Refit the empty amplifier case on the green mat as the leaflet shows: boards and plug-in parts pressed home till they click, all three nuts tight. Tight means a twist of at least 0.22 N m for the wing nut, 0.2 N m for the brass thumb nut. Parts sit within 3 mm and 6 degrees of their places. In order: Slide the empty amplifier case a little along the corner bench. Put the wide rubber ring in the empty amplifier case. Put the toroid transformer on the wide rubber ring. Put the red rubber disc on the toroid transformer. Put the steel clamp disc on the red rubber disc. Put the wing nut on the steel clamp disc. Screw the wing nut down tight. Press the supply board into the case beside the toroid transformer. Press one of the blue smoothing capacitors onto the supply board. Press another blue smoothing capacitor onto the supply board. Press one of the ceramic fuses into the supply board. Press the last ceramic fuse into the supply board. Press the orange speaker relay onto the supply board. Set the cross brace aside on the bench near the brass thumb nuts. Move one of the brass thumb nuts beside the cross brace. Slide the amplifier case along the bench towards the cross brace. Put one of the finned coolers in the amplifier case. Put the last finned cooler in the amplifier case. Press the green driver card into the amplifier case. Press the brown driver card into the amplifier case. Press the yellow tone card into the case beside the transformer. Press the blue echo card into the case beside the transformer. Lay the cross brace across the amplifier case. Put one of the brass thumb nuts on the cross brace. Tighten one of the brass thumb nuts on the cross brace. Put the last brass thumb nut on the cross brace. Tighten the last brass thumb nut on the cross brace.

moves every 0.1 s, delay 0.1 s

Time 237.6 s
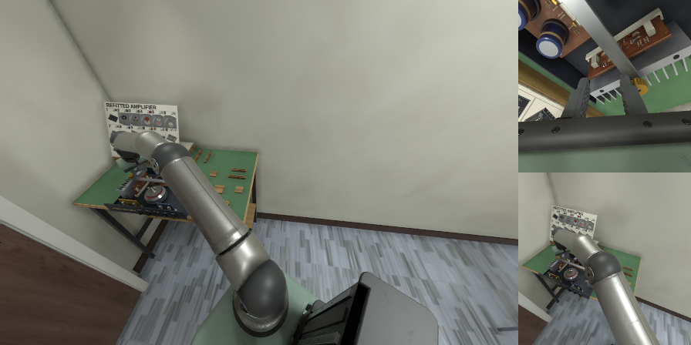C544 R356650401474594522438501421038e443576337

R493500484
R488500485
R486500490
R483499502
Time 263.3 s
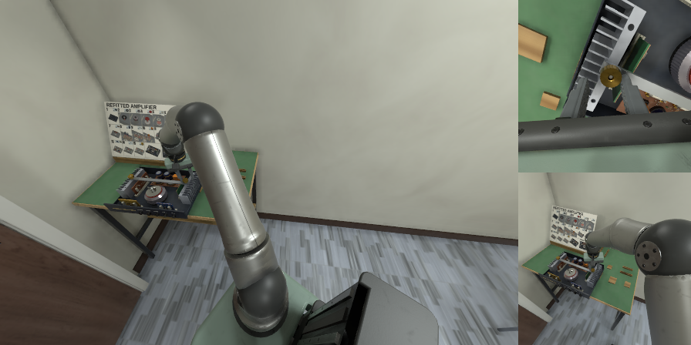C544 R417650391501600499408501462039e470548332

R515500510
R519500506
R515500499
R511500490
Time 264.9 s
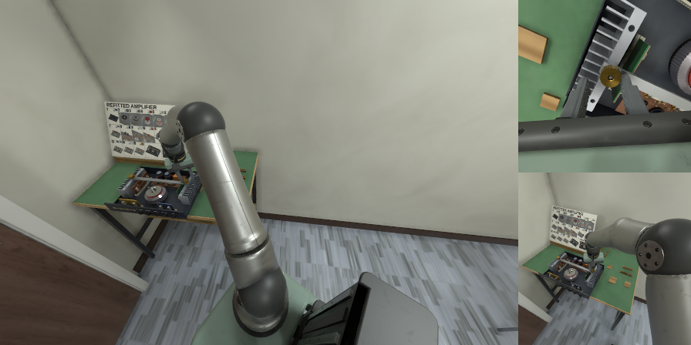C544 R417650390501600499408501462039e470548332

R514500510
R517500506
R513500500
R510500491
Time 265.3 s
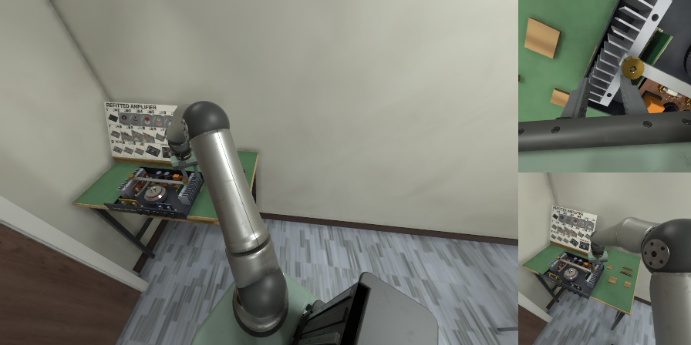C544 R423650393501600500408501462038e473547333

R511500480
R508500476
R501499482
R492500488
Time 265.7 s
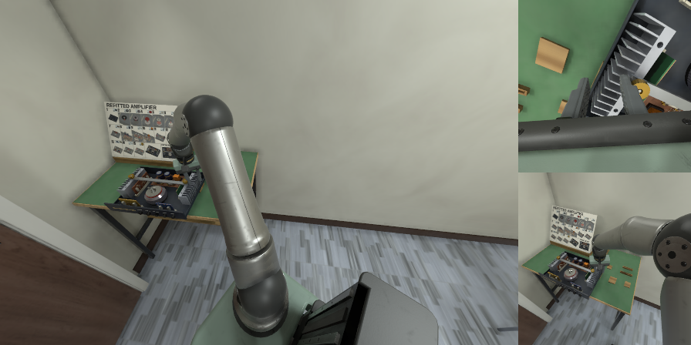C544 R426650386501600500407501462037e475542328

R484500490
R480500494
R482499501
R485499512
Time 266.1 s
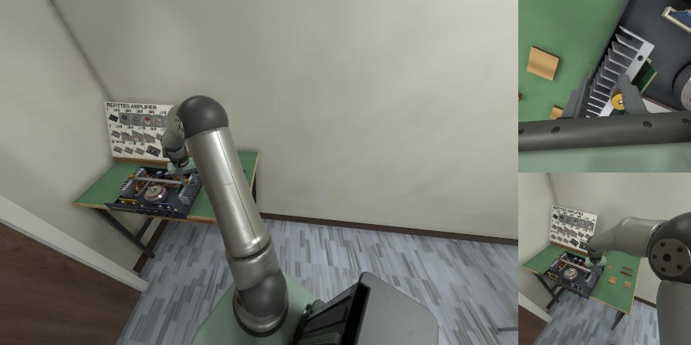C544 R421650382502600499408501461038e473543328

R487499523
R490500519501499501500
R494500502501495501500
R497500490500490501500
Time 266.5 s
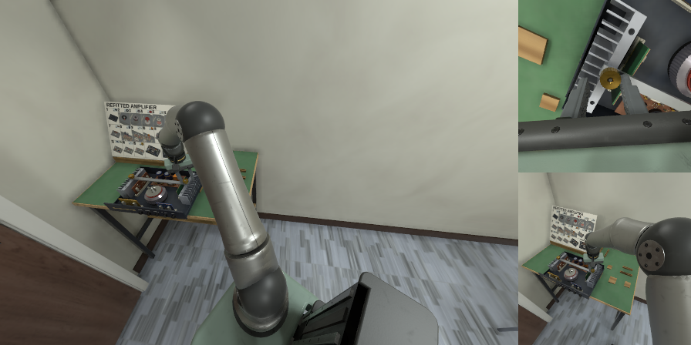C544 R417650388501600500409501459038e470547331

R498500493500486501500
R500500499500484501500
R500500501500483500500
R499500500500483500500
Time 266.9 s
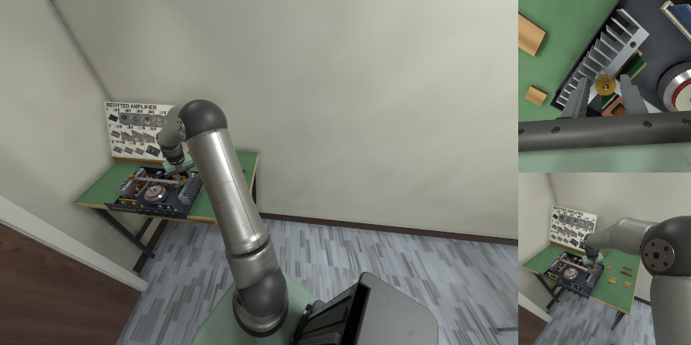C544 R416650386500600500419499441038e472546331

R500500500500483500500
R501500500500487500500
R500500500500494500500
hold
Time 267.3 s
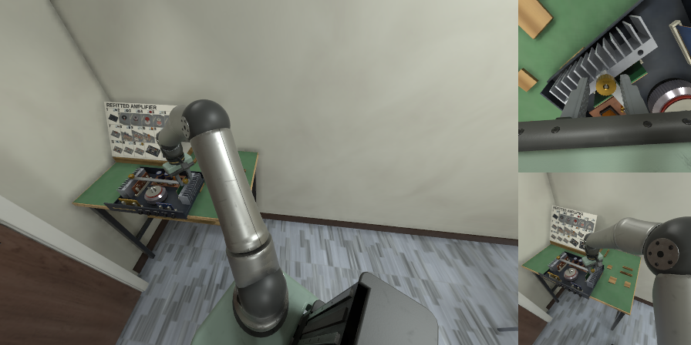C544 R416650386500600500434500425038e473546332

hold
R500500499500500500487
R501500498
R507500495
R510500495
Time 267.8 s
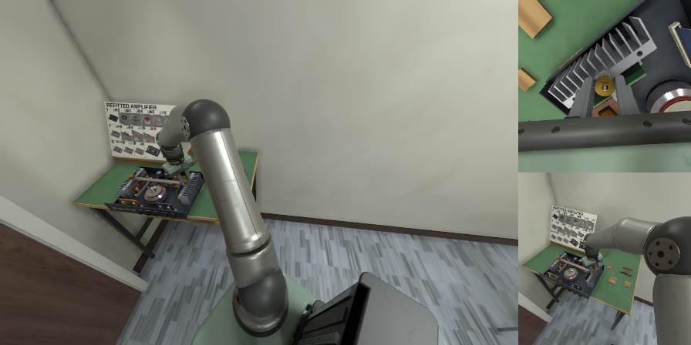C544 R416650385500600500435500424025e474545331

R498500505500501500500
R483500517e491515513
R483501514e492513511
R493500501
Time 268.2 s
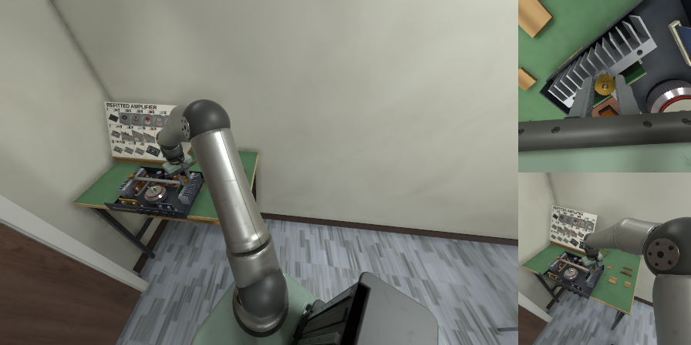C544 R415650387500600499434499425026e473548333

R508499487
R520500481
R519500486
R508500499
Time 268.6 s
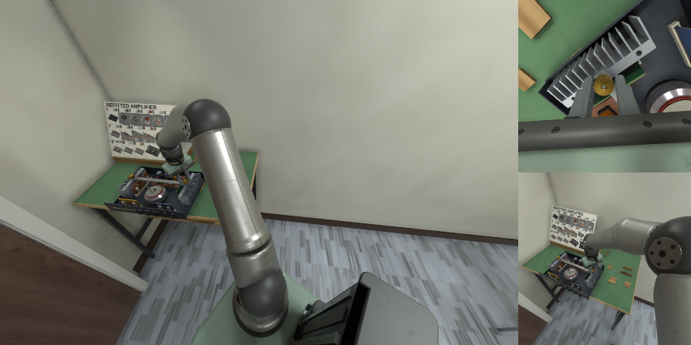C544 R417650384500600500434500425025e474545331

R491501513
R479501520
R482501515
R494500501
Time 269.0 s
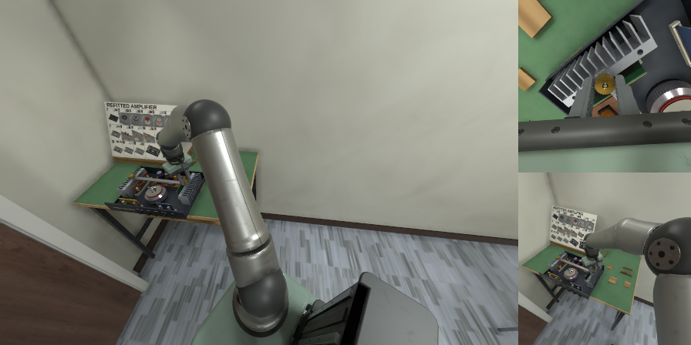C544 R414650388500600499434499425025e472549334

R509499487
R520500481
R519500487
R507500499
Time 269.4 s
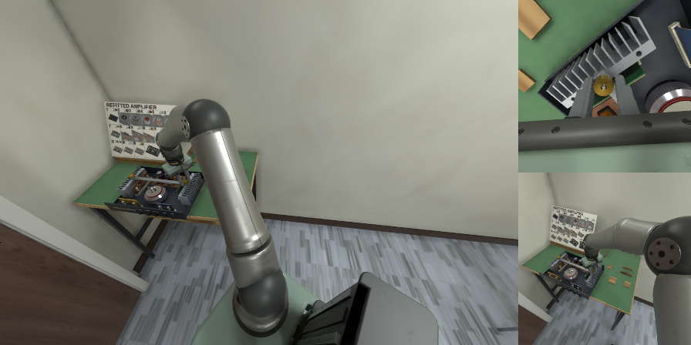C544 R417650384500600500434500425025e474545331

R490500513
R479500520
R482500515
R494500502
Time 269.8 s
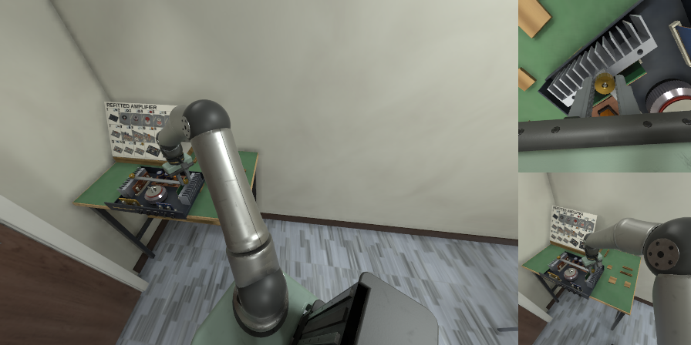C544 R415650387500600499434499425026e472548333

R509500487
R520500480
R518500487
R507500500
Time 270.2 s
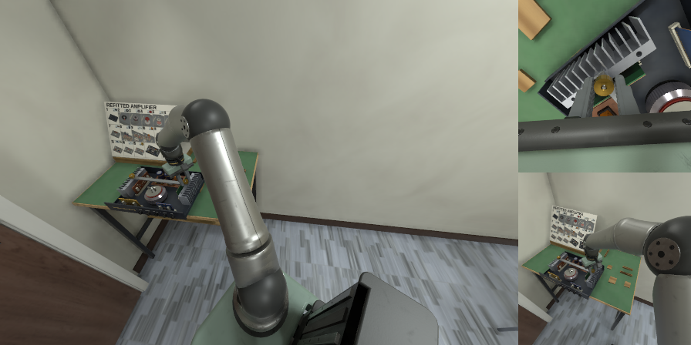C544 R417650383500600500434500425025e474545330

R491500513
R480500520
R482500516
R493500502501500500500
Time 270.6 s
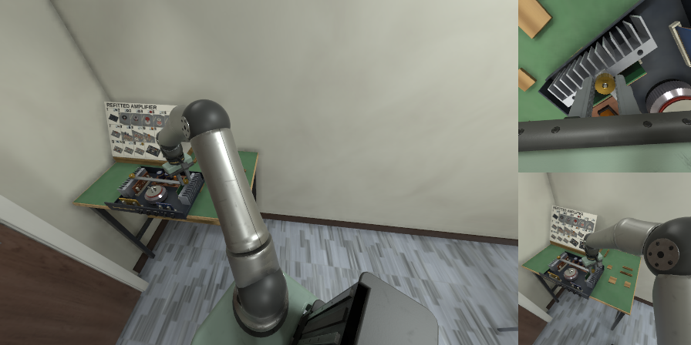C544 R414650388500600499434499425025e471549334

R509500487e509491494
R521500481
R519500487
R506500500
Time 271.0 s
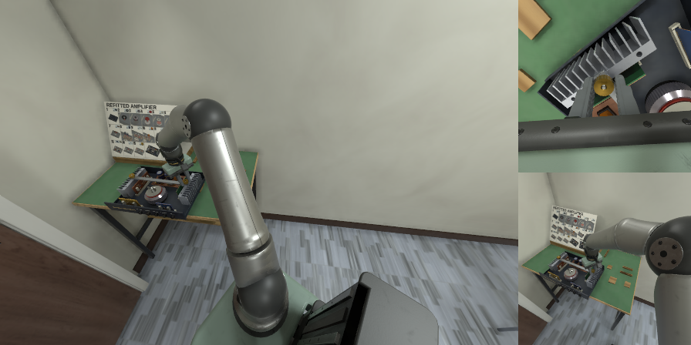C544 R417650383500600500434500425025e475545331

R490500514
R479500521
R482500515
R494500502
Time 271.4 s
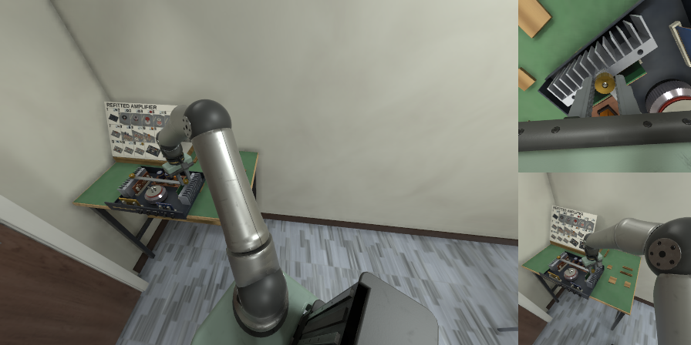C544 R414650387500600500434499425026e473548333

R509500487
R519500481
R512500491
R497500506
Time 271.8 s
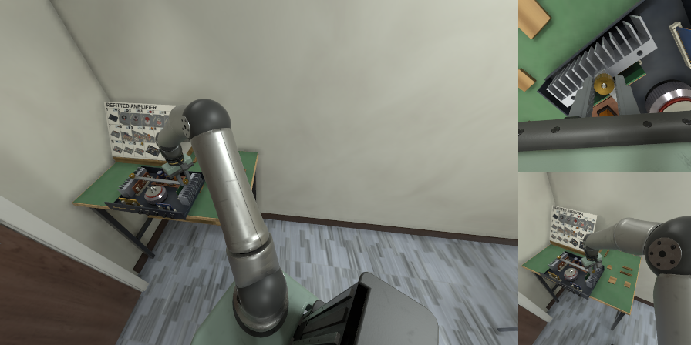C544 R417650384500600500434500425025e474545331

R493501509
hold
hold
R501500500500500500474
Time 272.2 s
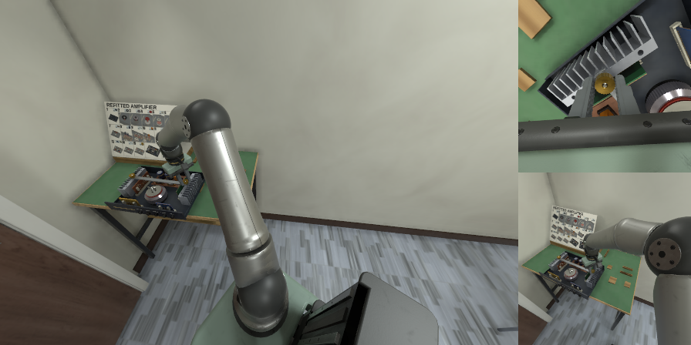C544 R416650385500600500434500425026e473546332

R501500498
hold
R502500499500501499500
R502500499500507499500
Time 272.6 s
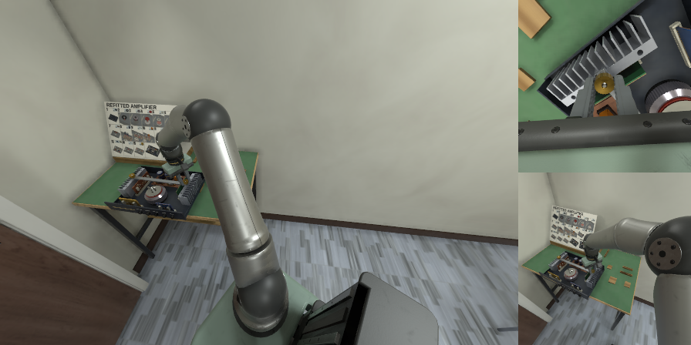C544 R416650385499600500434500425023e473546332

R502500499500513500500
R502500499500516500500
R502500498499517500500
R502500498499517500500
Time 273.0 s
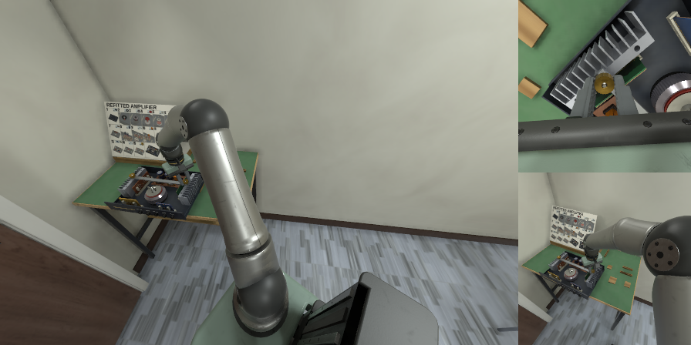C544 R416650385499600501424500435023e473546331

R501500499499517499500
R501500499499518499500
R500500500500518500500
R500500500500517500500
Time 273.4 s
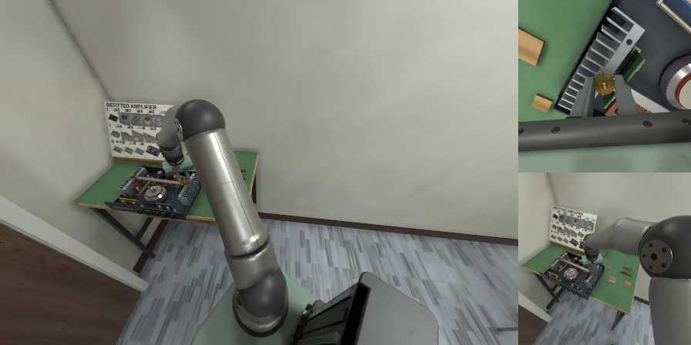C544 R416650385500600500410500456024e471545329

R500500500500515500500
R500500500500510500500
hold
hold
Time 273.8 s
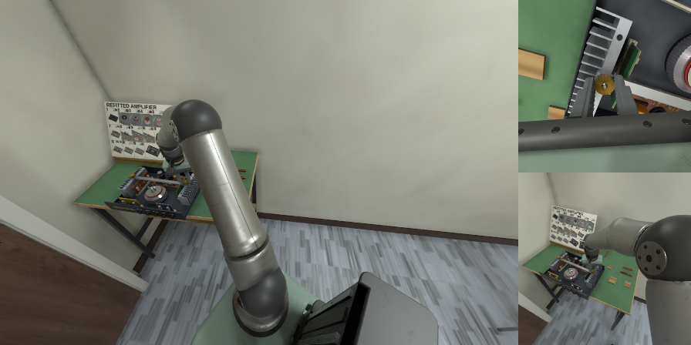C544 R416650385500600500403500476024e469545328

R500500500500507500500
R500500500500514500500
R500500500500517500500
R500500500500517500500
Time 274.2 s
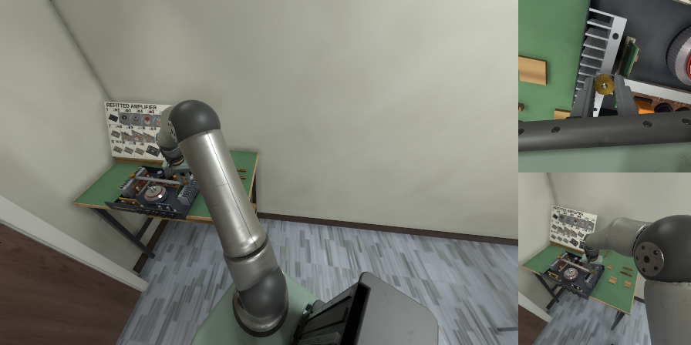C544 R416650385500600500401500487023e468545328

R500500500500517500500
R500500500500516500500
R500500500500511501500e501499500
hold
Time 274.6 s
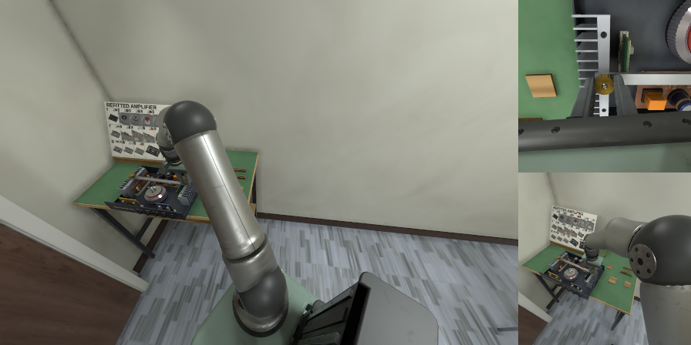C544 R416650385500600500401500511022e467545326

hold
hold
R499500500500501500514
R499500500500501500510
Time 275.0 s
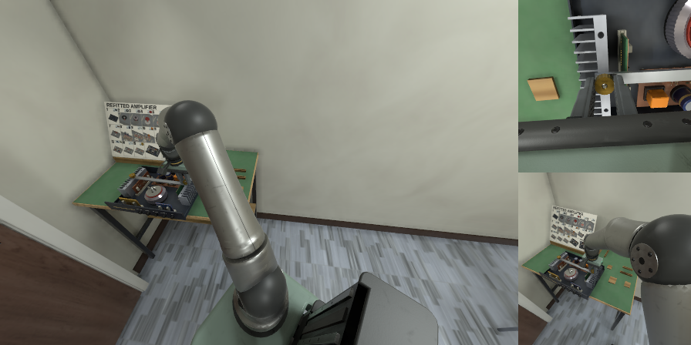C544 R416650385500600500401500514022e467545326

hold
hold
R500500499500496500500
R500499499500488500500
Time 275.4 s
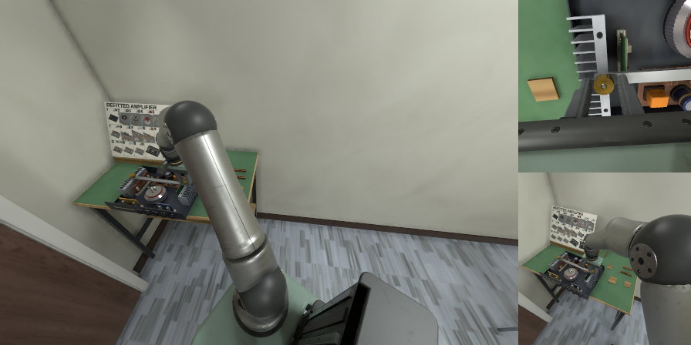C544 R416650385500600500401500514032e467545326

R501499499500483500500
R501500500500482500500
R500500500500481500500
R500500500500481500500
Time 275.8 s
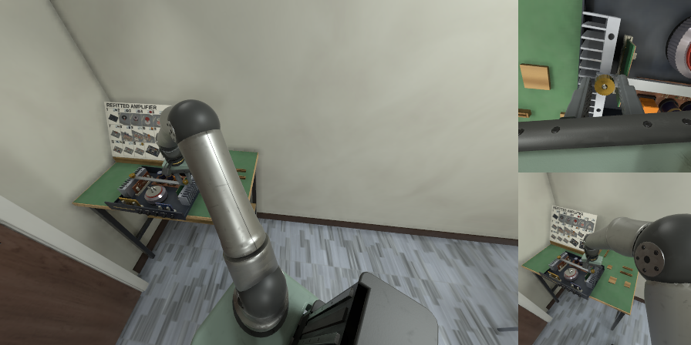C544 R416650384500600500401500489032e468545327

R500500500500482500500
R500500500500482500500
R500500500500481500500
R501500500500481500500
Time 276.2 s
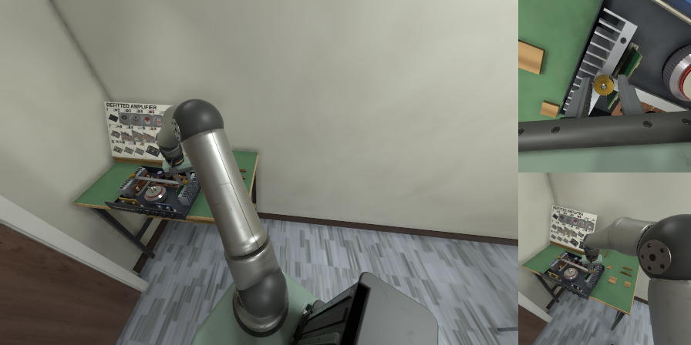C544 R416650384500600500409500458032e471545329

R500500500500482500500
R500500500500482500500
R500500500500482500500
R500501500500482500500
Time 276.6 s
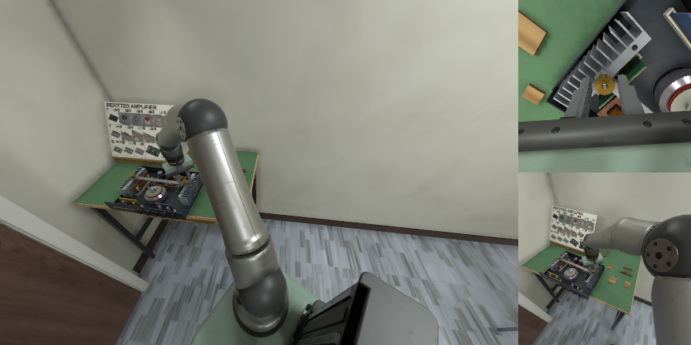C544 R416650384500600500423500437032e472545330

R500501500500486500500
R500500500500493500500
Re503501502
hold
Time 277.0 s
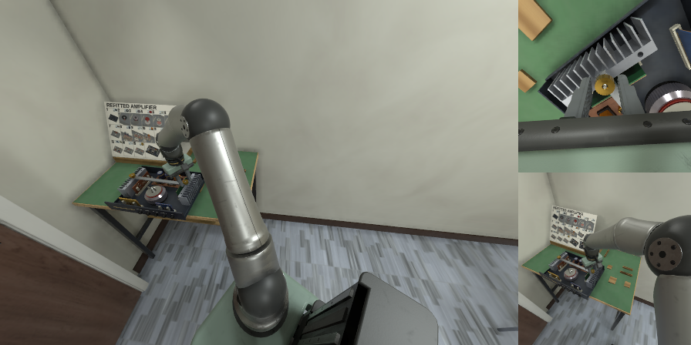C544 R416650384500600500434500425032e474546331

hold
hold
R500500500500500500493
R502501500
R508501496
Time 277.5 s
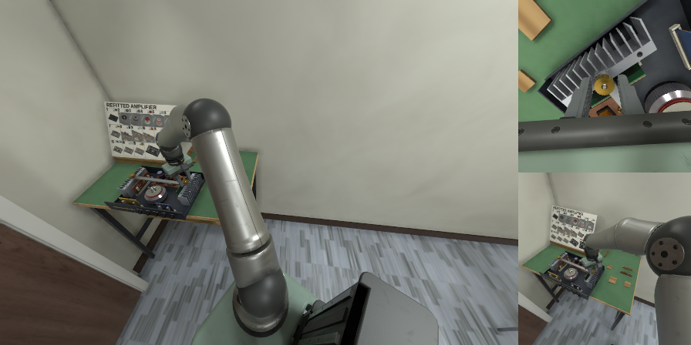C544 R416650384500600500434500425026e474546332

R511500494
R498499505
R483500517
R482500515
